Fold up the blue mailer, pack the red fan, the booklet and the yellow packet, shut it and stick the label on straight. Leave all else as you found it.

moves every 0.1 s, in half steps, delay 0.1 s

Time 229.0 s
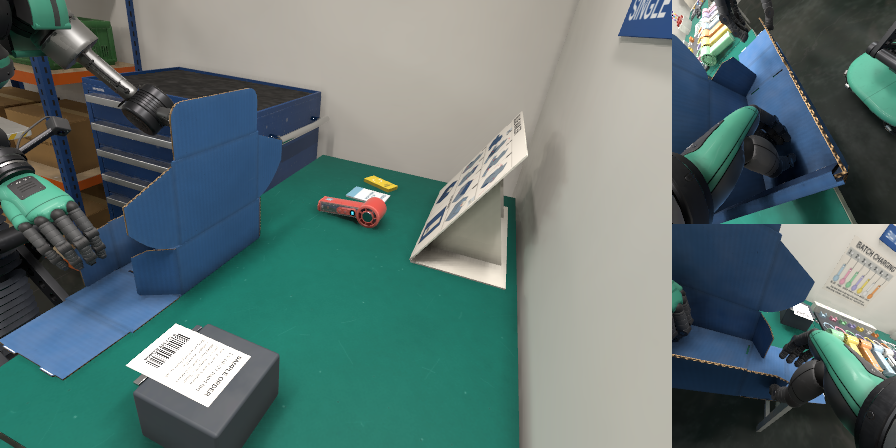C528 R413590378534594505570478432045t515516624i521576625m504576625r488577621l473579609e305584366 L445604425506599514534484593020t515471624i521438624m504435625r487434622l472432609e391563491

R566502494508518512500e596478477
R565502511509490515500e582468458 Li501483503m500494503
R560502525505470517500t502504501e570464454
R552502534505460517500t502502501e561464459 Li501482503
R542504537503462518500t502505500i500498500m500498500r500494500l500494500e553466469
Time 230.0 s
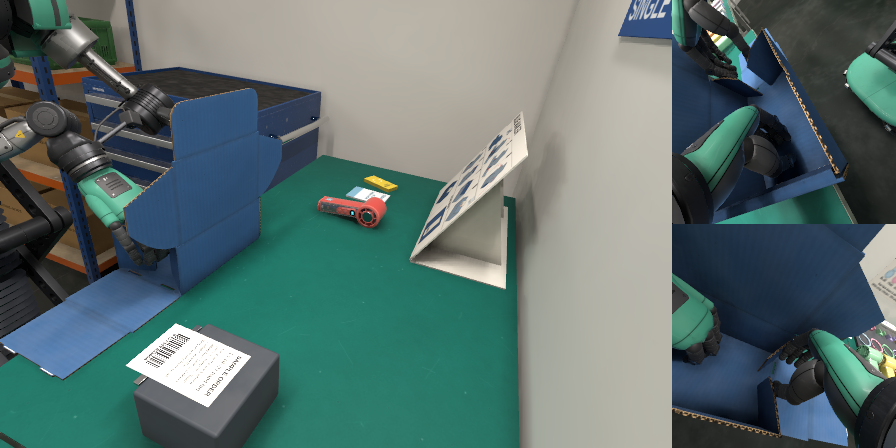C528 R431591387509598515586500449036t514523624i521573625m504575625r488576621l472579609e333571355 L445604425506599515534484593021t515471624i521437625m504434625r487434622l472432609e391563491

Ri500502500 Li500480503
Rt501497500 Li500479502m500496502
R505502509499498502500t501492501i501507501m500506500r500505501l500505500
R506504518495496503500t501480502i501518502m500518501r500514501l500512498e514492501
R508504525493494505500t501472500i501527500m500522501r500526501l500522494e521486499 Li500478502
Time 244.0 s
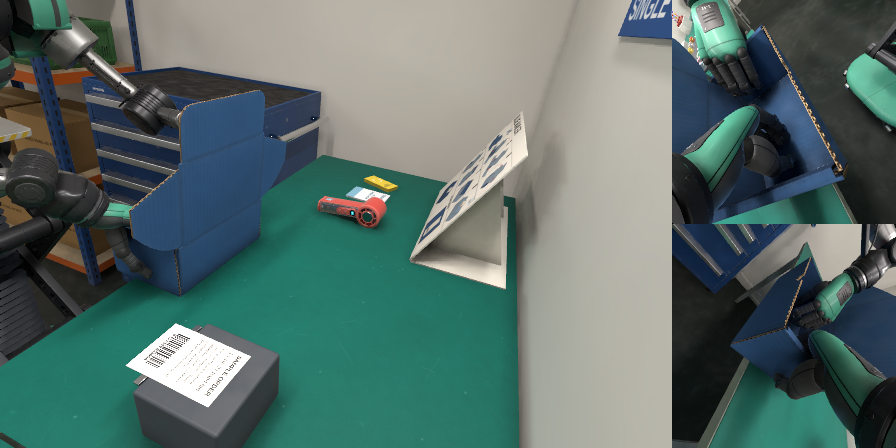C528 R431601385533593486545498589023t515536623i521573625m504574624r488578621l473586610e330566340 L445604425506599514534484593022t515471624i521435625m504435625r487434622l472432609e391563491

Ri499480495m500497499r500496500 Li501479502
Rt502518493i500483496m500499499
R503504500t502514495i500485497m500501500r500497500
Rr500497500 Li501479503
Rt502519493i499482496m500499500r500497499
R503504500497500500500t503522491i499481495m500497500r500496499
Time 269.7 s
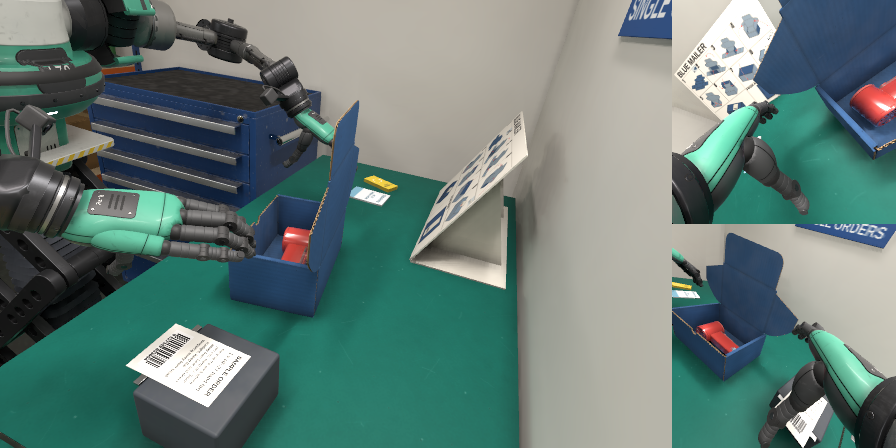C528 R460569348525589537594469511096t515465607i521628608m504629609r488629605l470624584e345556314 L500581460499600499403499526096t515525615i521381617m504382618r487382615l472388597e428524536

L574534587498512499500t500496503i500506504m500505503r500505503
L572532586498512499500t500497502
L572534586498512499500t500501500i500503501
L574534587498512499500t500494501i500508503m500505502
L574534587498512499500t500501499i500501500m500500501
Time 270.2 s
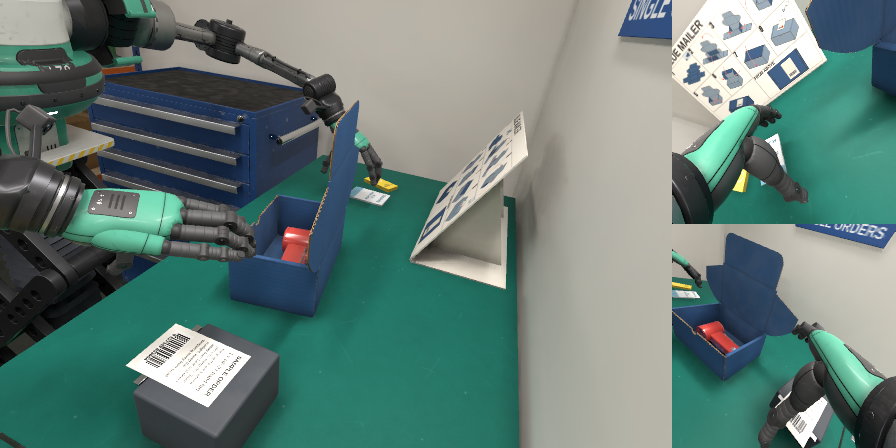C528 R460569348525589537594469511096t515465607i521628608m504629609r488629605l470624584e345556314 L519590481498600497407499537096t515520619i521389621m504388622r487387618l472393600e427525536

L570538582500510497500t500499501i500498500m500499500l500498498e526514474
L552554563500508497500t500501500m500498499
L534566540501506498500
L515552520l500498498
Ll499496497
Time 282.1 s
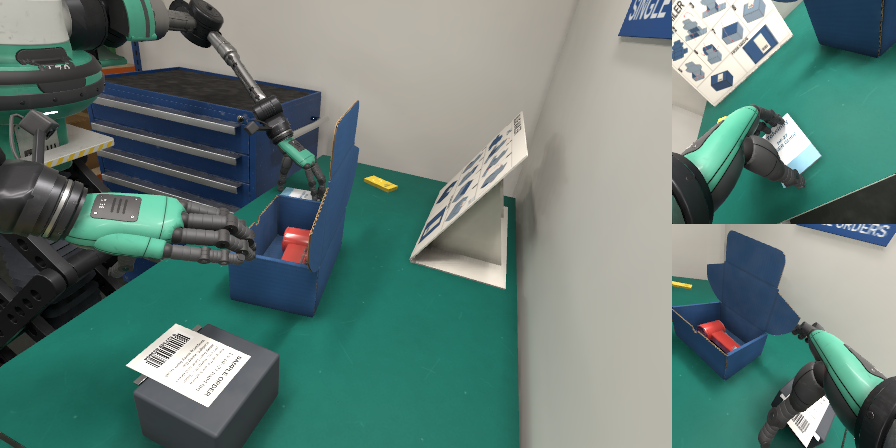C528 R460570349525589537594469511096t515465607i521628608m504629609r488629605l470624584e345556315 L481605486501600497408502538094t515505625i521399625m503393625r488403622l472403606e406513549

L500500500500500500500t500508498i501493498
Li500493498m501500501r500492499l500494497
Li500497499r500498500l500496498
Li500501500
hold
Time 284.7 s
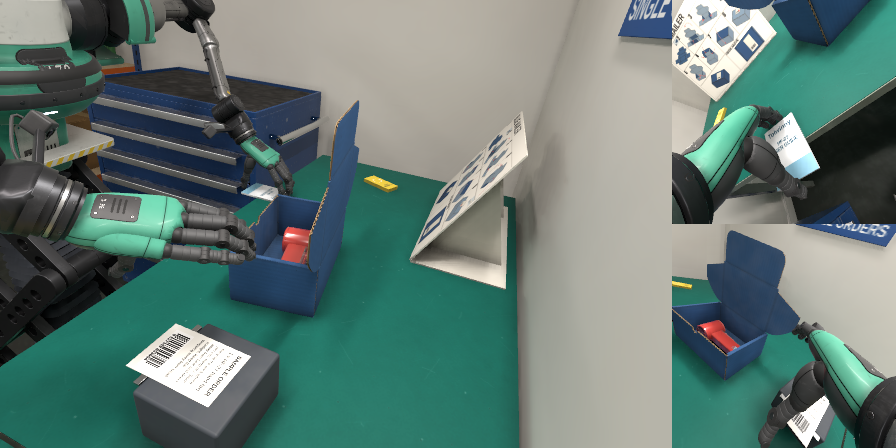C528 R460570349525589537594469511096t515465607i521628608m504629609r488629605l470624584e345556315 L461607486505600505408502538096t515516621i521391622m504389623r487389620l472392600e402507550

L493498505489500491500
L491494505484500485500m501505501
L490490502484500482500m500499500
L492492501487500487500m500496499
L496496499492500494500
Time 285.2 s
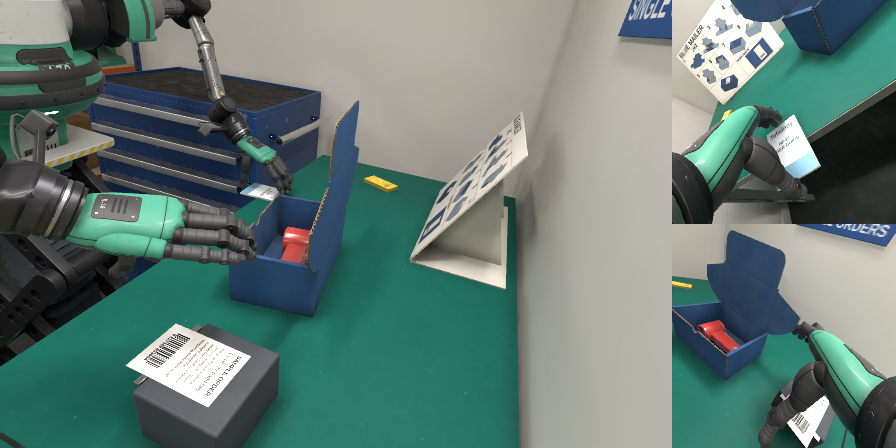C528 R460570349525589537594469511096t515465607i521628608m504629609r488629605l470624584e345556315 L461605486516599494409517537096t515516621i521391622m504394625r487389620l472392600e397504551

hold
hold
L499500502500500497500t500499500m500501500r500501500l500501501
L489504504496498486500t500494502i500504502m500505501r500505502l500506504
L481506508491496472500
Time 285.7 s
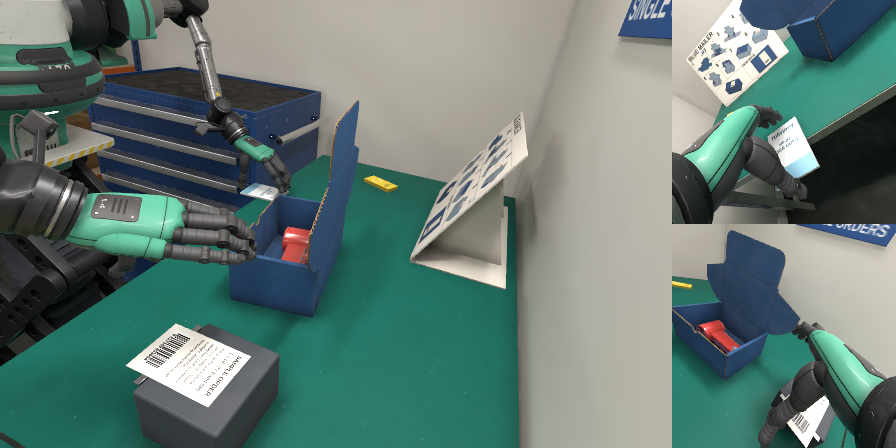C528 R460570349525589537594469511096t515465607i521628608m504629609r488629605l470624584e345556315 L460605486520598492409521537096t515515622i521391622m504391624r487390620l472392600e396504551

L477508507489494466500t500496502i500504502m500504501l500505503
L478508505488496464500i500503502m500504501r500504501l500503502
L479510504488496467500t500499501m500506501r500505500l500503502
L483508502488498470500t500497501i500503501m500506500r500505500l500503502
L488508503490498474500t500496501i500504501m500505500r500504500l501504502
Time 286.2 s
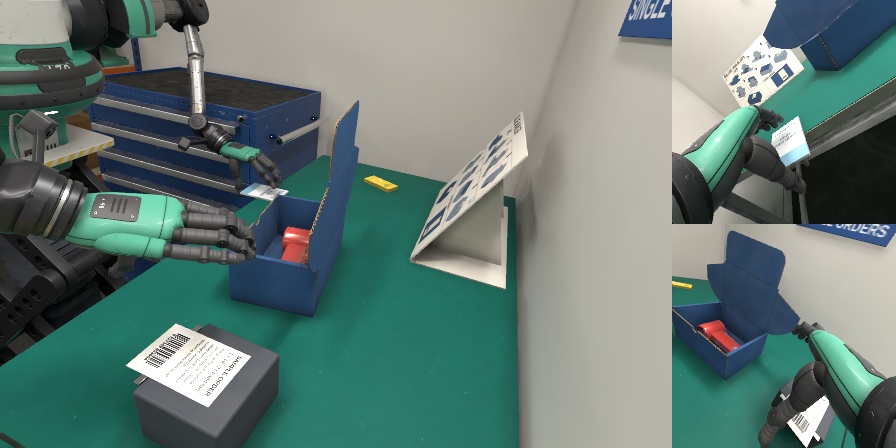C528 R460570349525589537594469511096t515465607i521628608m504629609r488629605l470624584e345556315 L456606488547587483418550529096t515510624i521397625m504399625r488398622l472400605e399511551

L490506502490500477500t500494501m500505500r500505500
L493506502493500479500m500505500r500505500l500504502
L494506501493500479500t500496500m500505500r500505500l500504502
L493506502493500479500t500497499m500505500r500505500l500504502
L493506502493500479500t500497499m500505500r500505500l500504502
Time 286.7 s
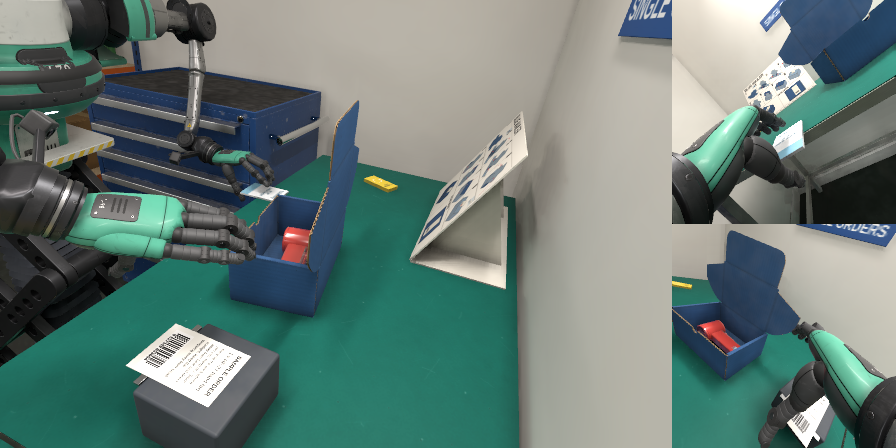C528 R460570349525589537594469511096t515465607i521628608m504629609r488629605l470624584e345556315 L455607488564574478430568524082t515503625i520404627m504407625r488405622l472406608e404519549

L494506501493500479500t500496500i501492498m500505500r500505500l500504501
L494506501493500479500t500494500m500505500r500505500l500505501
L494504501494500482500t500494500m500505500r500505500l500506500
L497502500494500488500t500495500m500505500r500505500l500506500
Lt500495500m500505500r500505500l500505500
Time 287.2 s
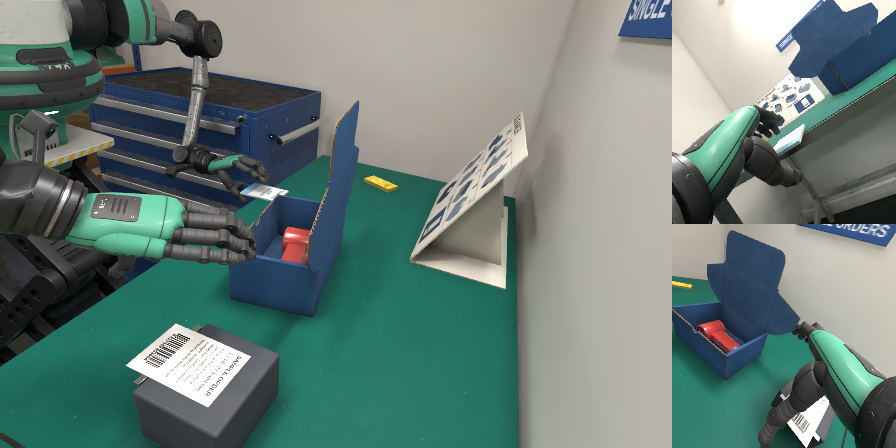C528 R460570349525589537594469511096t515465607i521628608m504629609r488629605l470624584e345556315 L454608488576560474443580520074t515495624i521397625m504415625r488413622l473415609e407527547

L500500500t500495500m500505500r500505500l500505500
Lt500495500m500505500r500505500l500505500
Lt500495500m500505500r500505500l500505500
Lt500495500m500505500r500505500l500505500
Lt500496500m500505500r500505500l500505500
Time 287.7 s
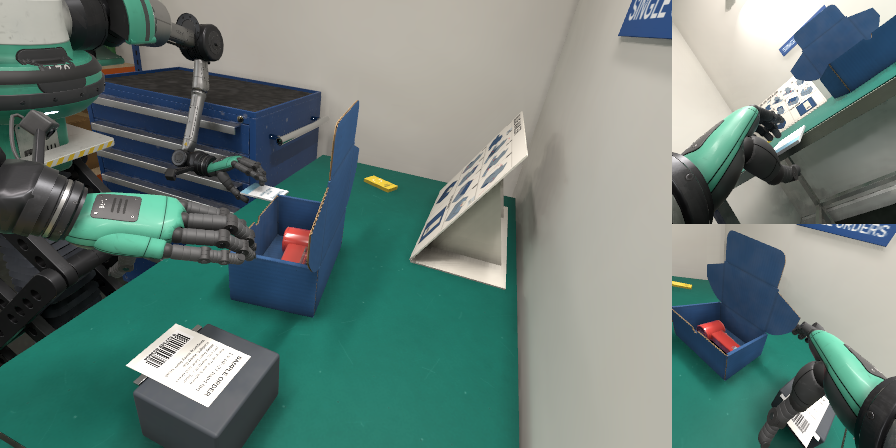C528 R460570349525589537594469511096t515465607i521628608m504629609r488629605l470624584e345556315 L454608488576559473444581519064t515488624i521396625m504422625r488421622l472423609e407527547

Lt500496500m500505500r500505500l500505500
Lt500496500m500505500r500505500l500505500
Lm500505500r500505500l500505500
Lt500497500m500505500r500505500l500505500
Lt500497500m500505500r500505500l500505500
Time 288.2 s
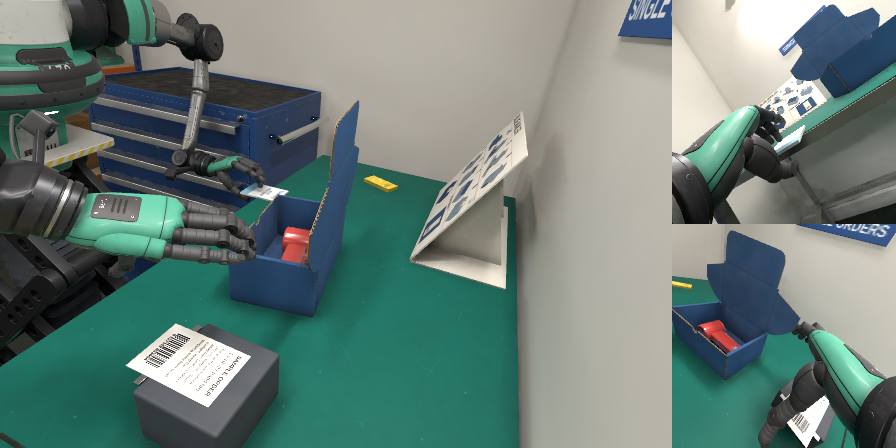C528 R460570349525589537594469511096t515465607i521628608m504629609r488629605l470624584e345556315 L454608488576559473444581519054t515483624i521396625m504430625r488428622l472431609e407527547

Lt500496500m500505500r500505500l500505500
Lt500496500m500505500r500505500l500505500
Lt500496500m500505500r500505500l500505500
Lt500496500m500505500r500505500l500505500
Lt500496500m500505500r500505500l500505500
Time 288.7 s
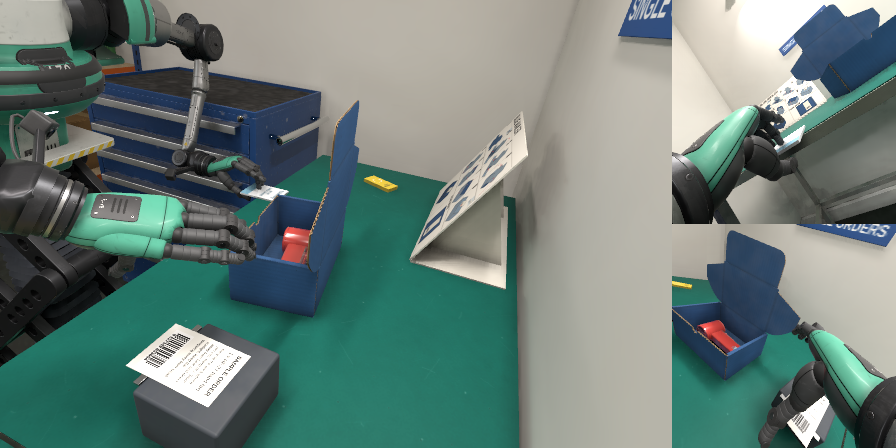C528 R460570349525589537594469511096t515465607i521628608m504629609r488629605l470624584e345556315 L454608488576559473444581519045t515478624i521396625m504438625r488436622l472438609e407527547

Lt500496500m500505500r500505500l500505500
Lt500496500m500505500r500505500l500505500
Lt500498499i500501500m500501499r499493501l499496501
Lt500494498i500504501m500502498r500483500l501478500
hold
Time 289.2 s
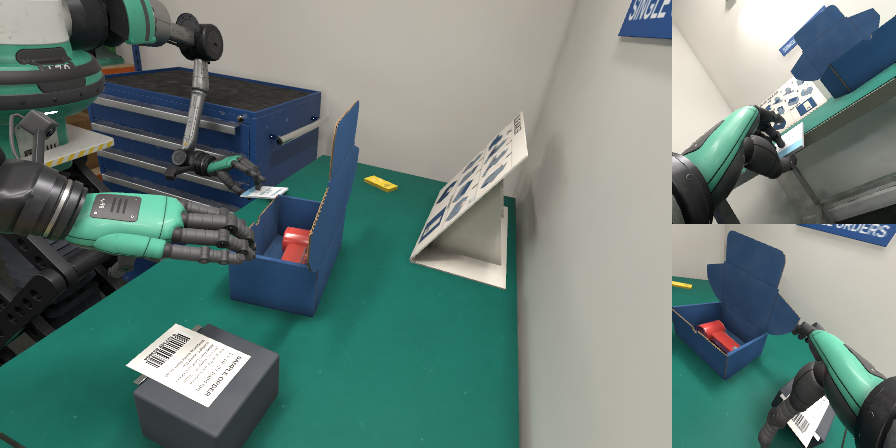C528 R460570349525589537594469511096t515465607i521628608m504629609r488629605l470624584e345556315 L454608488576559473445581519040t515474624i521397625m504441626r487438622l471441610e407527547

Lt500495499
Lt500495499
Lt500495499i500502501m500504499r500499500
Lt501495499
Lt501494499i499503501
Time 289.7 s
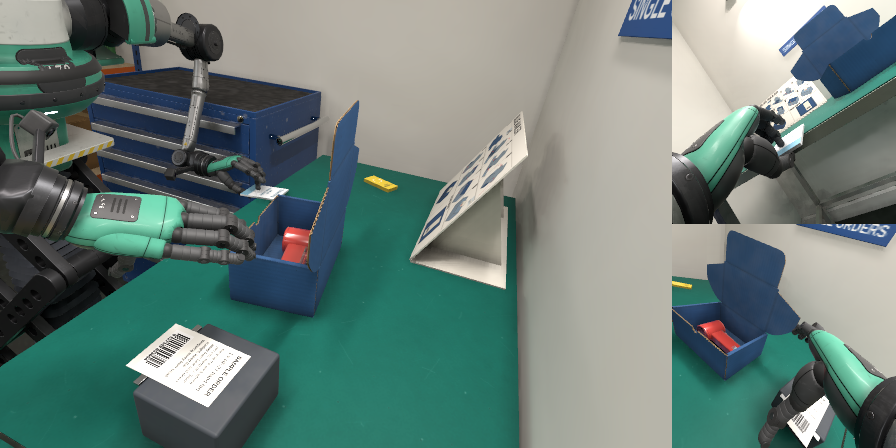C528 R460570349525589537594469511096t515465607i521628608m504629609r488629605l470624584e345556315 L454608488576559473445581519033t515469623i521401626m504440625r488424622l473422609e407527547

Lt501494499m500505498
Lt501494499i500502501
Lt500494498i500502500
Lt500494498i500502501m500506498
Lt500494498m500507498
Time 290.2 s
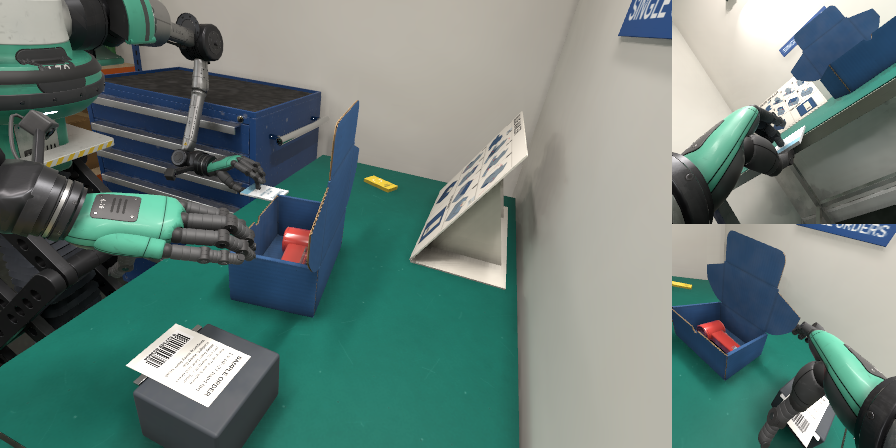C528 R460570349525589537594469511096t515465607i521628608m504629609r488629605l470624584e345556315 L454608488577558473445581519027t516464622i521405627m504439626r488424622l473422609e407527547

L503496500
L508458499
L517418495t501493498i500502500m500508497r500501500l500502500
L537410476502498501500t501493498m500506498r500502500
L556428453500498503500i500503500l500503500
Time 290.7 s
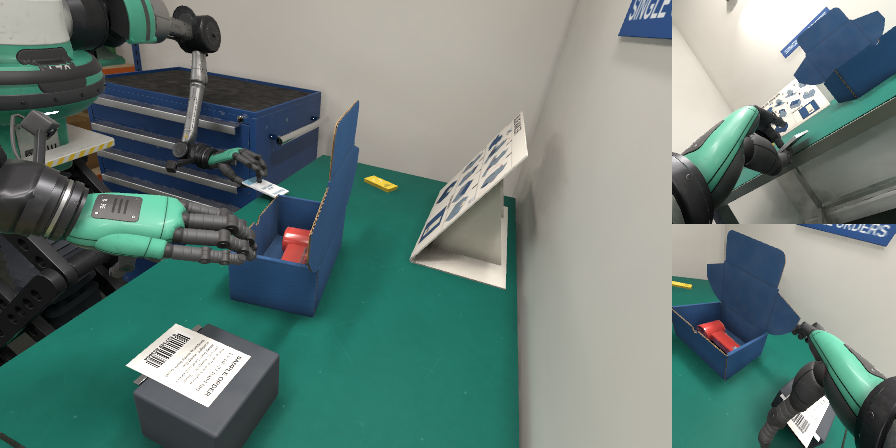C528 R461570349525589537594469511096t515465607i521628608m504629609r488629605l470624584e345556315 L456597488576559474444581519019t516460621i521407627m504444624r488425622l473423609e403517550

L571446434502496504500r500502500
L578456429502496504500t499498499m501503499
L581458424501496506500t499498500i500501500
L581456424501496506500r500501500l500501500
L580456423502494504500m500503500
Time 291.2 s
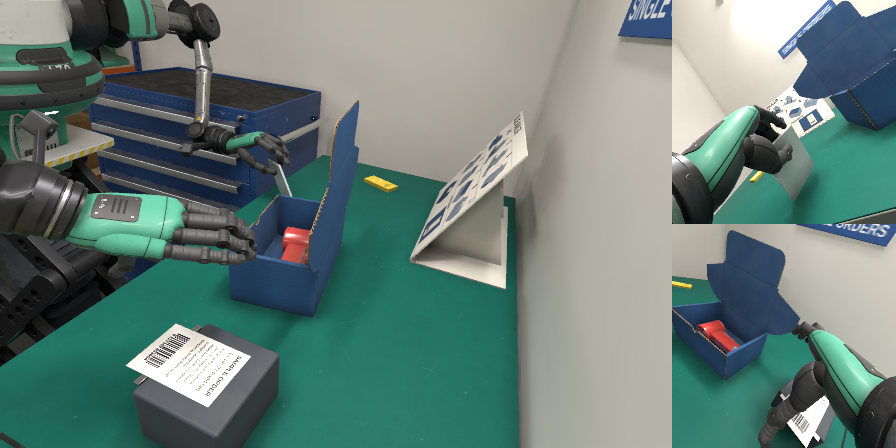C528 R460570349525589537594469511096t515465607i521628608m504629609r488629605l470624584e345556315 L475584470574563477440578518014t517458620i521410627m505446624r488427622l473425609e408520548

L575454422502494504500t499497499i500501500r500501500l500501500
L558440421500492503500m500504499r500501500l500501500
L541428420500490500500t498496499i500501500r500502500l500502500e559526465
L525430418500490500500e565524457
L516444416i500501500e567526449
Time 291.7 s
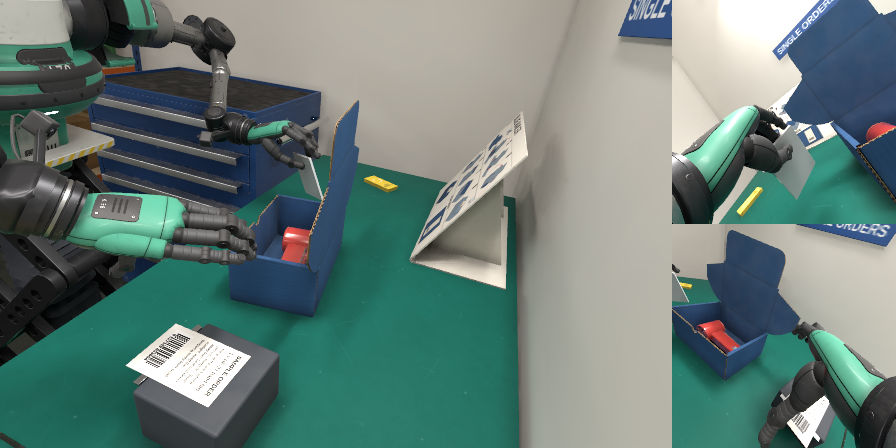C528 R460570349525589537594469511096t515465607i521628608m504629609r488629605l470624584e345556315 L489570451573566482436576515013t517457621i521411627m504447625r488429622l473427609e422527540

L504466416502496501500m500505498r500501500l500501500
L494488415502498504500i500501499
L488498416501500506500t498496498
L486500415502500504500t498495498i500501499r500501500l500501500
L486500415502500504500i500501500m500505498l500502500e548532421
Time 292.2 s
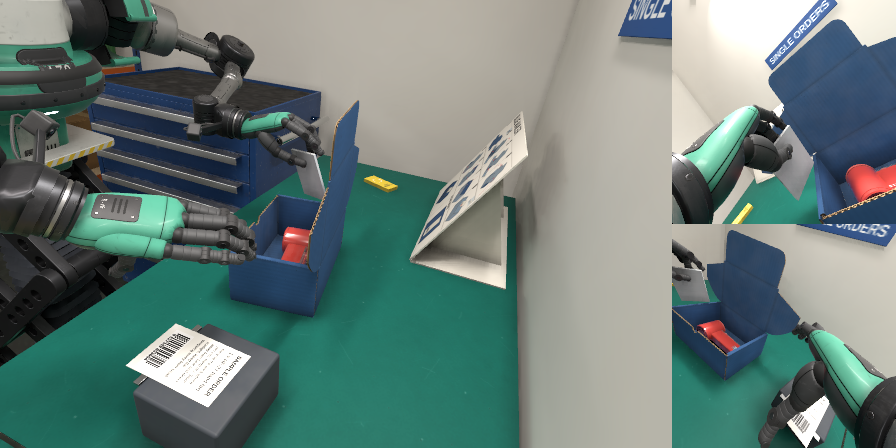C528 R460570349525589537594469511096t515465607i521628608m504629609r488629605l470624584e345556315 L489565429571568484433573514011t517457621i521412627m504448625r488430622l473428609e436537523

L488498419502500504500t498495498r500502500e541526423
L493498448500500503500t498494498i500501500m501506498e524514450
Li500501500
Lt499495498l500501500
Lt499494498i500501500r500501500
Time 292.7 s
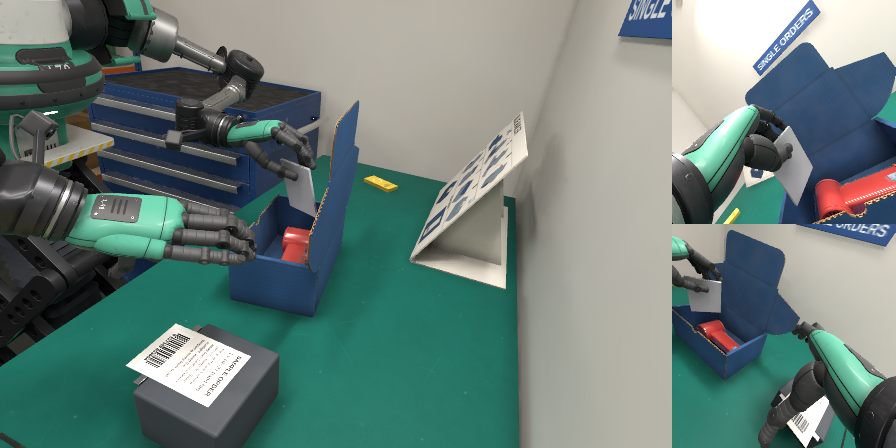C528 R460570349525589537594469511096t515465607i521628608m504629609r488629605l470624584e345556315 L487565416569570485431571515010t518456621i520414627m504448625r488432622l473430609e442541512

hold
hold
L518530491503500515500i500501500l500501500
L533560485505498529500r500501500
L533570488505498529500t498494498
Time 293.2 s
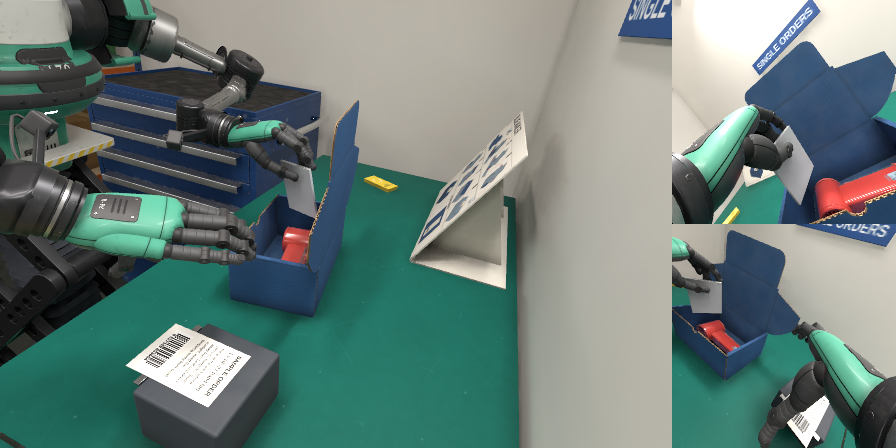C528 R460570349525589537594469511096t515465607i521628608m504629609r488629605l470624584e345556315 L489569415565575486427566516008t519455621i520415626m504448625r488433622l472431609e442542510

L523564493504500521500i500501500
L511560499m500507498e499510494
L504556501502500501500m500508497l500501500e497512495
L504554501501500496500i500502499e494516495
L504550501499500494500r500501500e492518494
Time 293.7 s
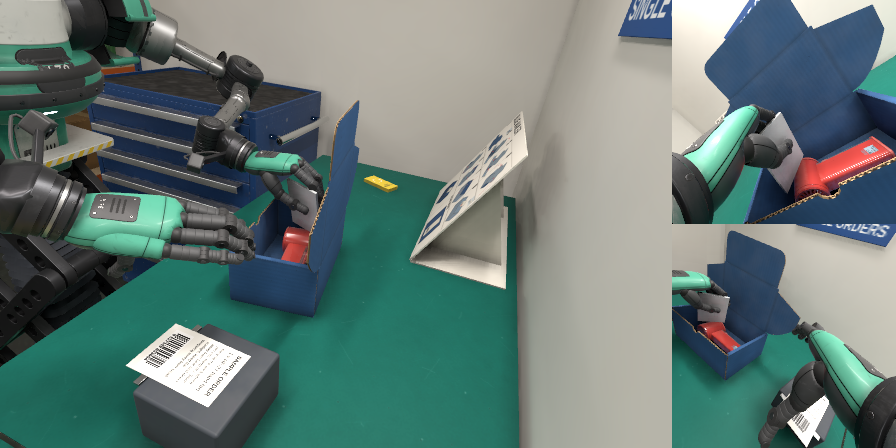C528 R460570349525589537594469511096t515465607i521628608m504629609r488629605l470624584e345556315 L492583413556582488420557516002t521450619i520415626m504450626r488434622l472432609e442545508

L502536501
Lt495497499i501502500m501508497r500503500l500503500
Lt495496499m501505497
Li500502500m501506497
Li500502500m501509497
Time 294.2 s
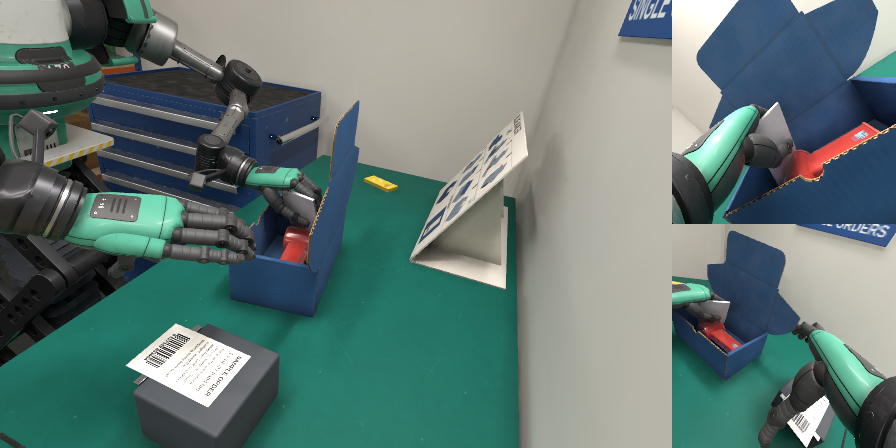C528 R460570349525589537594469511096t515465607i521628608m504629609r488629605l470624584e345556315 L493588413558580488421559516001t522450620i521417626m504449626r488437622l472435609e441546507

hold
hold
Lt495495498i500503500r500502500l500502500
hold
hold
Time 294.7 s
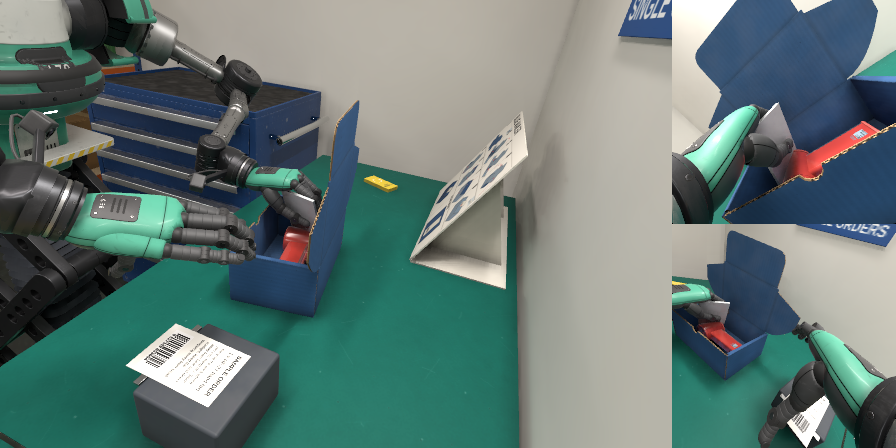C528 R460570349525589537594469511096t515465607i521628608m504629609r488629605l470624584e345556315 L493588413558581488421559516000t522450620i521419626m503450627r488438622l472436609e441546507

hold
L500494497506500502500
L498484493513500503500
L496480489520500503500
L496486486526500503500
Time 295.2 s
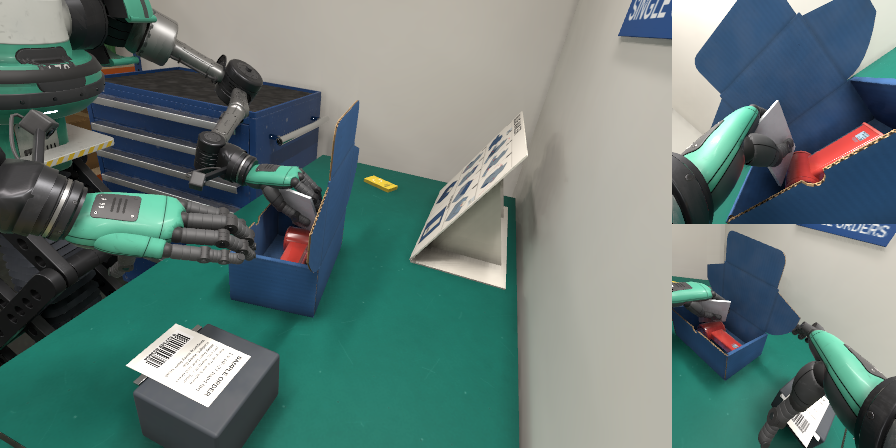C528 R460570349525589537594469511096t515465607i521628608m504629609r488629605l470624584e345556315 L493586413557582493420557520000t522450620i520420626m503451627r488439622l472437609e443545505

L498490480532500502500
L496496476536500503500
L496498476539500503500e524490442
L496498476540500504500e522488438
L497502475540498504500e517490437
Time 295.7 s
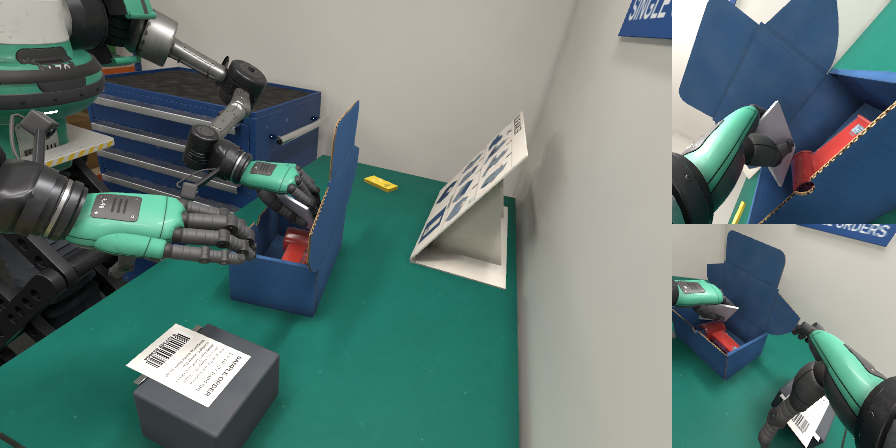C528 R460570349525589537594469511096t515465607i521628608m504629609r488629605l470624584e345556315 L492585408554582518419546536000t522450621i520420626m503451627r488439622l472437609e448543492

L496504473539498503500
L494508475539500503500
L496510476539500503500
L496514476540500504500
L496514476537500504500
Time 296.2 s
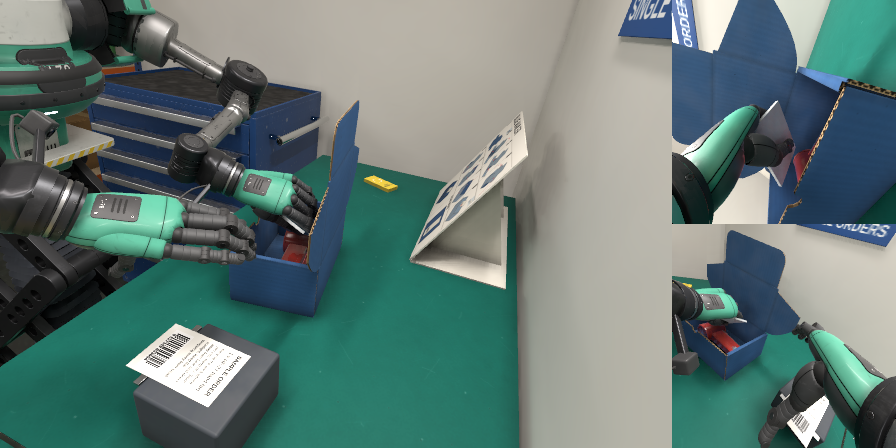C528 R460570349525589537594469511096t515465607i521628608m504629609r488629605l470624584e345556315 L490587403551572546417528549000t522450621i520420626m503451627r488439622l472437609e449543475

L496512479532500502500
L497512485526500503500t494498500i500498500m501506497
L498514490519500502500
L499514492513500500500
L498514493510500500500t494499500i500498500m501505497e496498476
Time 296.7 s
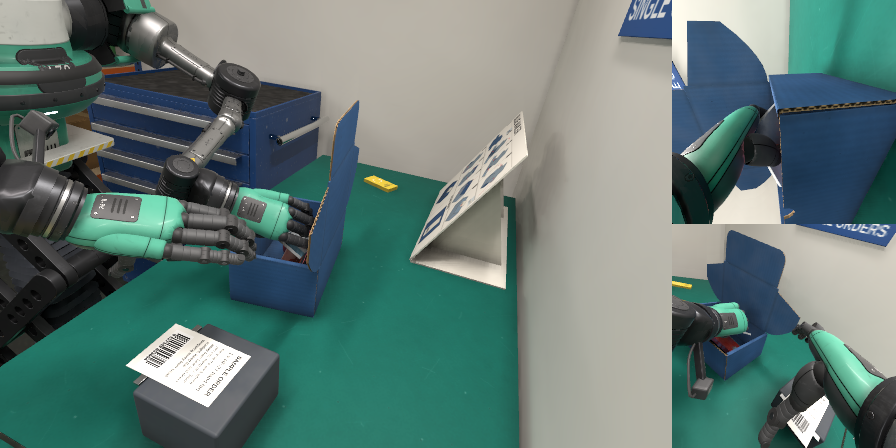C528 R460570349525589537594469511096t515465607i521628608m504629609r488629605l470624584e345556315 L489590400549560563417512554001t522451621i520419626m503451627r488439622l472437609e448543464

L498512493510500500500t494501500i500498500
hold
L498504499m501504498
Lt494498499m501503498
hold
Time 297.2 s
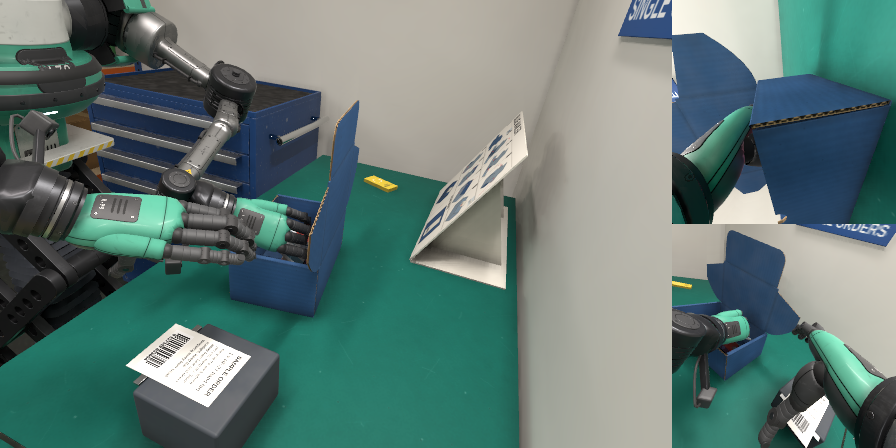C528 R460570349525589537594469511096t515465607i521628608m504629609r488629605l470624584e345556315 L489593398549557566416509554004t522453622i520417626m504451627r488439622l472437609e447543462

Lt496498499m500502499
Lt499500500m500501500
Lt500501500m499500500r500499500l500499500
Lt500502500i500498500m500499500r500498500l500498500
Lt499503500i500497500m500498499r500497500l500497500
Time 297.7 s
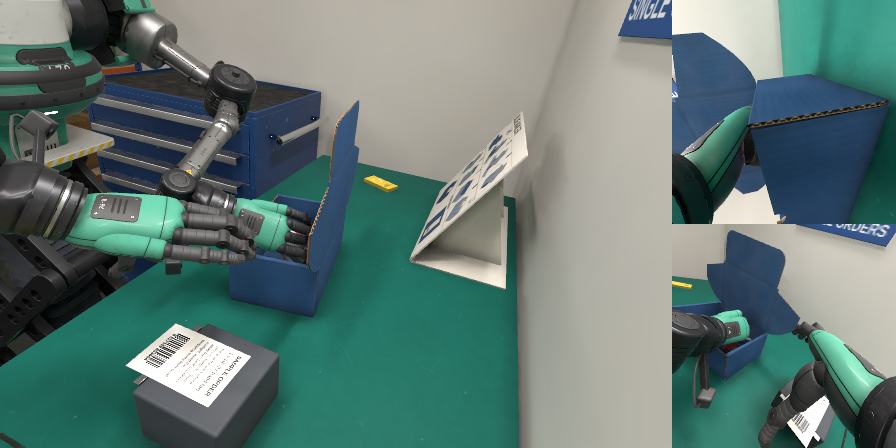C528 R460570349525589537594469511096t515465607i521628608m504629609r488629605l470624584e345556315 L489593398549557566417509554005t523453622i520416626m503450627r488438622l472436609e447543462

Lt499503501i500496500m500497500r500497500l500497500
Lt498510501i500494500m500492500r500494500l500494500
Lt495524502i500490500m501484499r500490500l500490500
Lt494529502i500486500m501475499r500490500l500487500
Lt495526501i500485498m501474499r500484500l501487500
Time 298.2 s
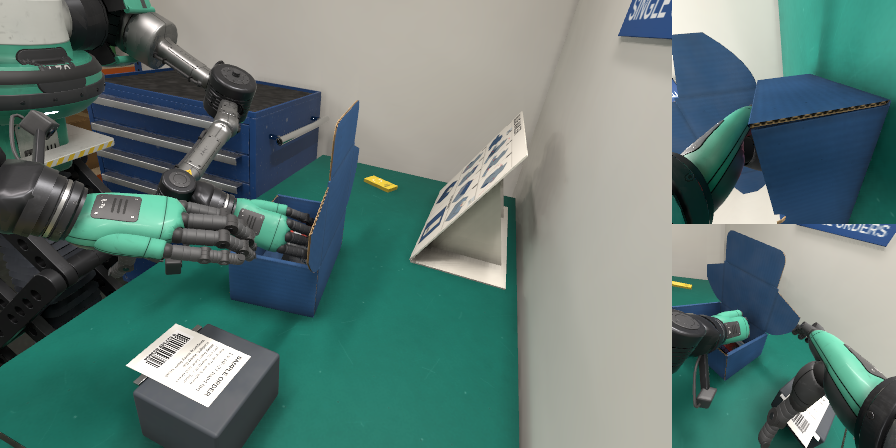C528 R460570349525589537594469511096t515465607i521628608m504629609r488629605l470624584e345556315 L489593398549557566417510554041t519475624i521403626m504434626r488428622l472425609e447543462

Lt497515500i500494499
Li500499500r500492500l500495500
Lt499502500l500497500
Li501499500
Li501501500
hold
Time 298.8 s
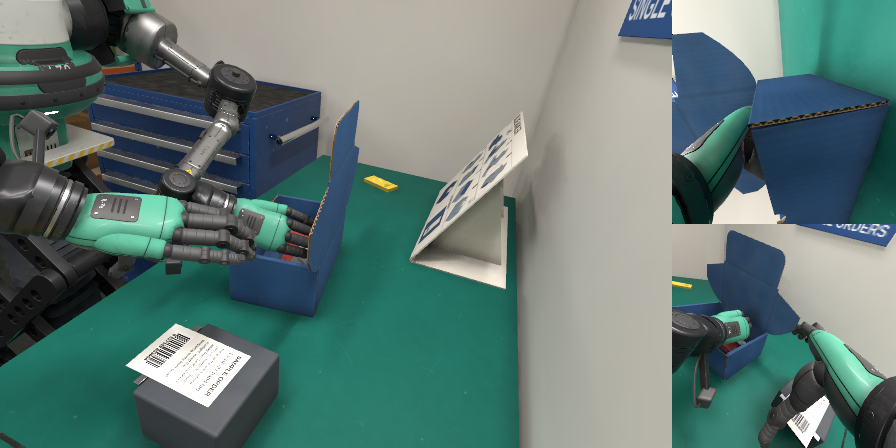C528 R460570349525589537594469511096t515465607i521628608m504629609r488629605l470624584e345556315 L489593398549557566417509554067t515490624i521399626m504416625r488416622l473415609e447543462

L500498500499498502500i500503500
L494490501486494504500i500504500
L487480500472488506500i500505500
L485476503465484505500i500505499
L485474503464482507500i500504499
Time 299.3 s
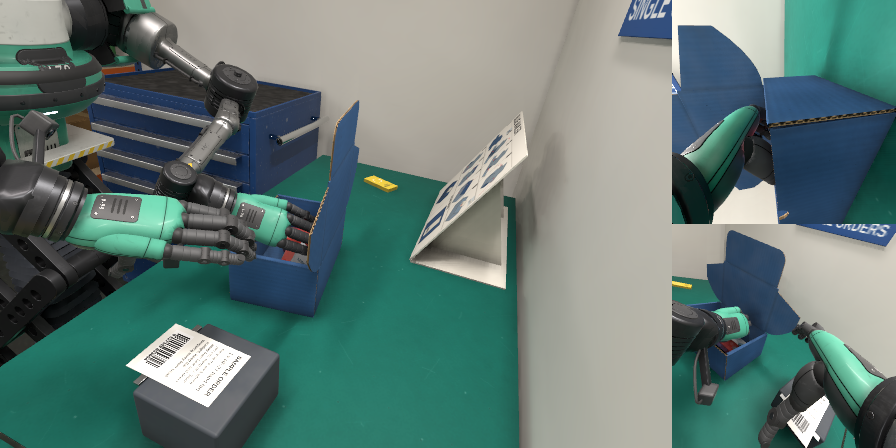C528 R460570349525589537594469511096t515465607i521628608m504629609r488629605l470624584e345556315 L487590398544566561413514548064t515490624i521405626m504416625r488416622l473415609e447544465

L487472507467482507500i500504500
L491466511469484506500i500504500
L496458517469486506500i500504500
L500452523471486507500i500504500e508492537
L500452526472486506500i500504500e508490537
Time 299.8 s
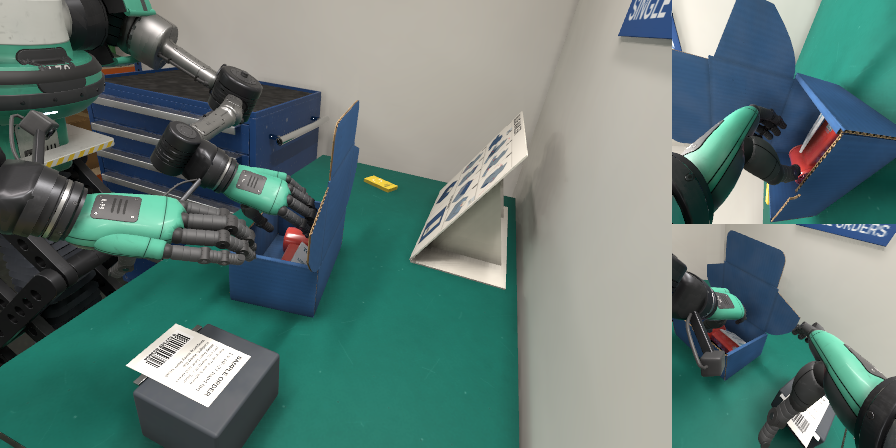C528 R460570349525589537594469511096t515465607i521628608m504629609r488629605l470624584e345556315 L485582401532584544407520530060t515490624i521412625m504416625r488416622l473415609e449544473

L500454523475486506500i500504500
L499470514485492503500i500503500
hold
hold
L501500498500500500500
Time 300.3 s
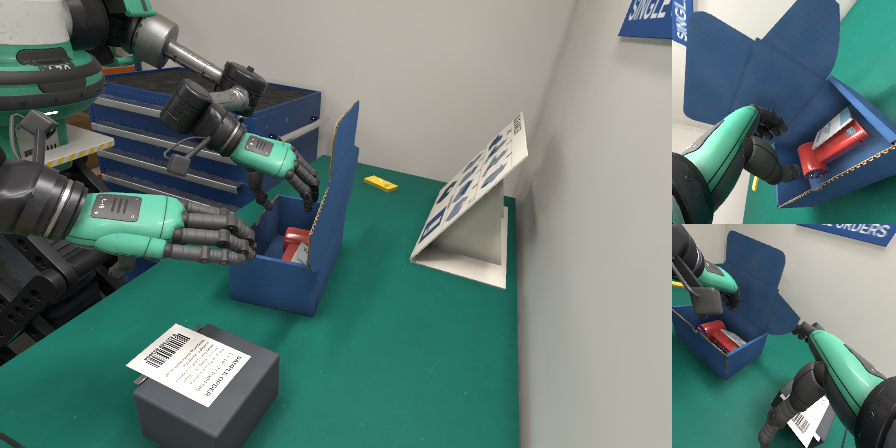C528 R460570349525589537594469511096t515465607i521628608m504629609r488629605l470624584e345556315 L484575404527590533404521520058t515490624i521416625m504416625r488416622l473415609e449543478

hold
L501500508497498500500t500503500i500497500m500497500r500497500l500497500
L505502548489492501500t500504500r500496500l500499500
L511502591479484504500i500497500m500497500l500498500
L516502618473480504500l500498499
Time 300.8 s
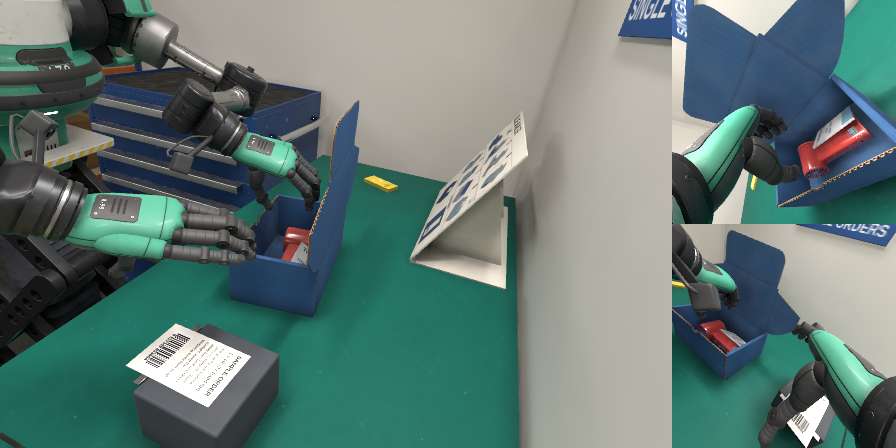C528 R460570349525589538594469511096t515465607i521628608m504629609r488629605l470624584e345556315 L485575410525592530403521515063t515492624i521414625m504414625r488413622l473413610e448545488

L515502622473480504500e468496626
L516502621473480504500
L516502618473478504500
L516504618473478504500
L519504617475480506500
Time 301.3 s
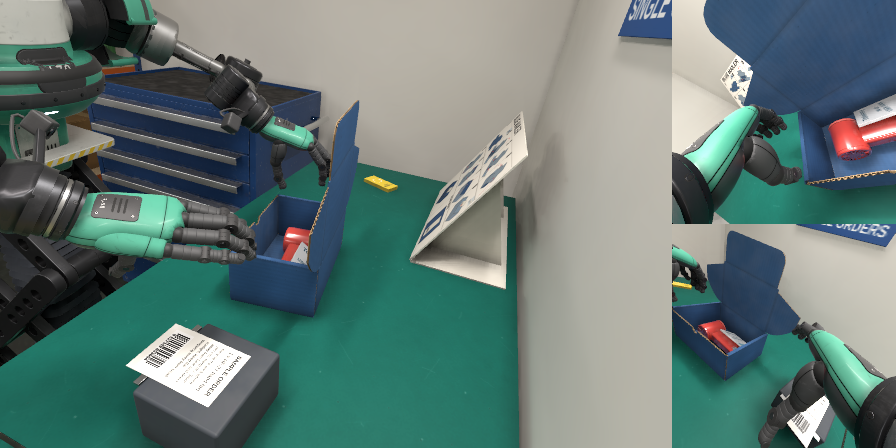C528 R460570349525589537594469511096t515465607i521628608m504629609r488629605l470624584e345556315 L489576440518598510402519492065t515493624i521413625m504413625r488412622l473414610e436542520

L536512606483480505500e452458579
L553522591492480504500
L563528581495482503500
L564530580495482503500
L563526581495480503500
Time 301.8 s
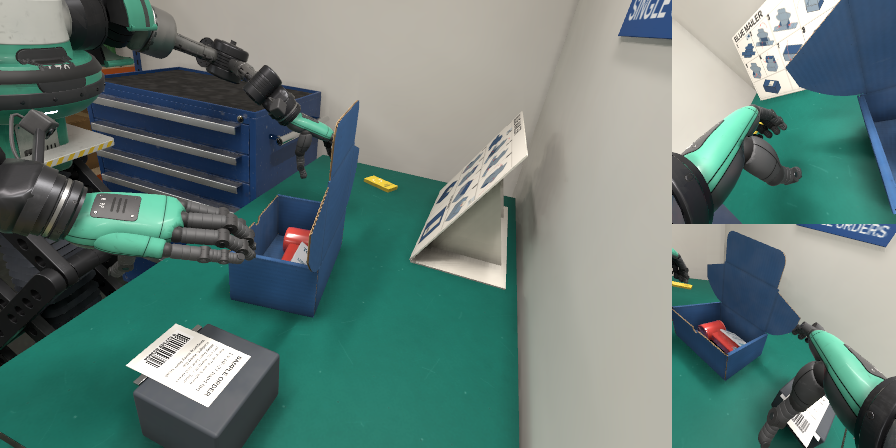C528 R460570349525589537594469511096t515465607i521628608m504629609r488629605l470624584e345556315 L501581464513599501404513474065t515493624i521413625m504413625r488412622l473414610e428535533

L560526582495480503500
L562526583495482503500
L562528583496482502500
L562528583494482501500
L561528580494482501500
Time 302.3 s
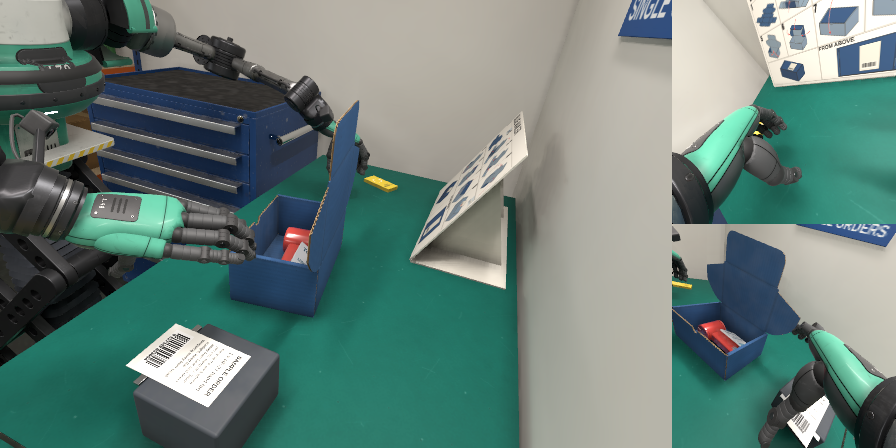C528 R460570349525589537594469511096t515465607i521628608m504629609r488629605l470624584e345556315 L517588485510599498410508457065t515493624i521413625m504413625r488412622l473414610e427535534

L561526580495480503500e514504486
L561526580495480503500e521506481
L563526581496480502500e523510475
L561528580496482502500e528514466
L561526580496482502500e534512458
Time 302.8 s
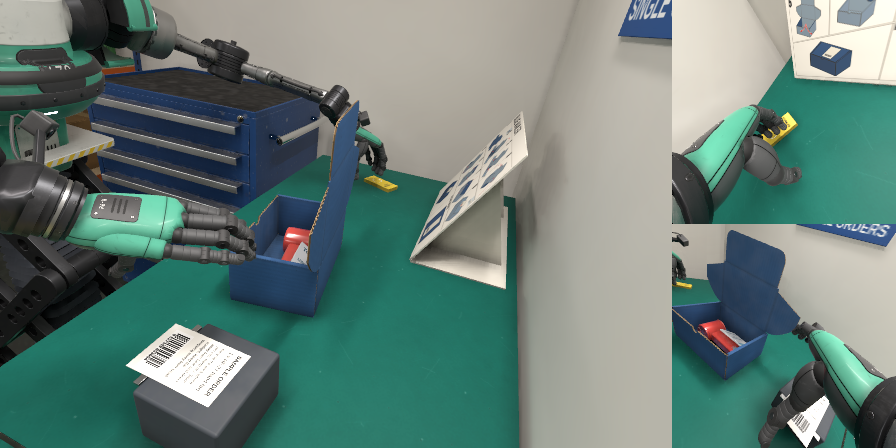C528 R460570349525589537594469511096t515465607i521628608m504629609r488629605l470624584e345556315 L533596506507600493418502442065t515493624i521413625m504413625r488412622l473414610e432537528

L558524575496482502500
L536516547
L515504517501496498500
hold
hold
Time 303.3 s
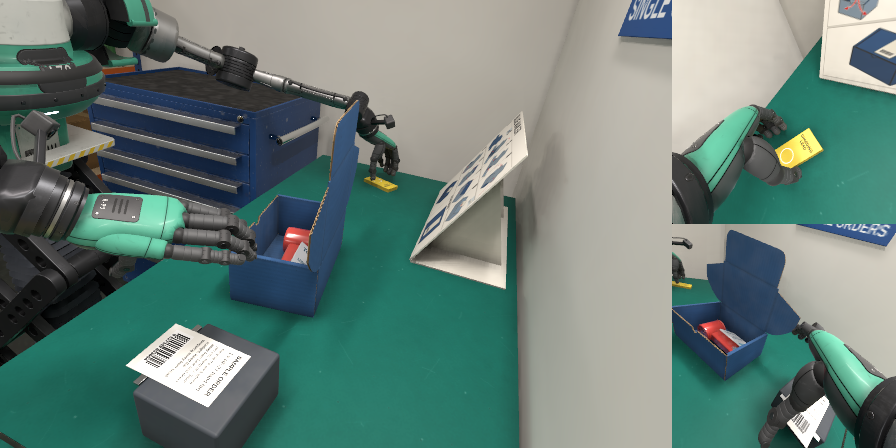C528 R461570349525589537594469511096t515465607i521628608m504629609r488629605l470624584e345556315 L543600518507599491424499435065t515493624i521413625m504413625r488412622l473414610e437538521

hold
hold
L500502497
hold
hold
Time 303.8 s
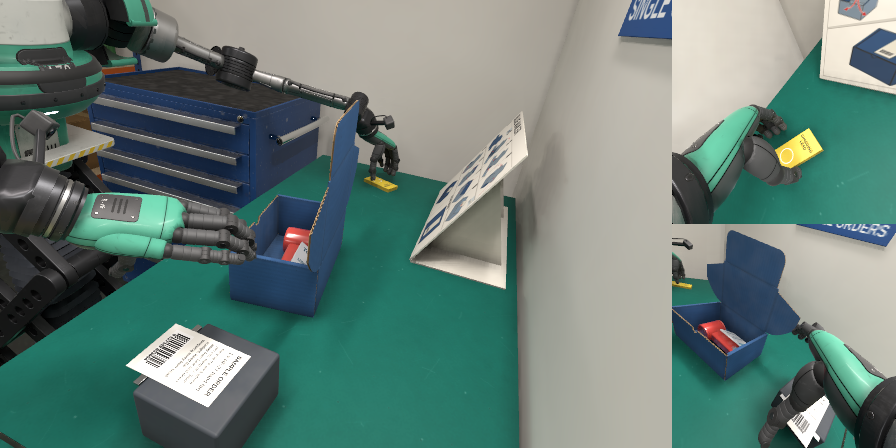C528 R460570349525589537594469511096t515465607i521628608m504629609r488629605l470624584e345556315 L543600518507599492424500435065t515493624i521413625m504413625r488412622l473414610e437539521

hold
L500502500
L501514498
L501528496
L499532494
L500528497
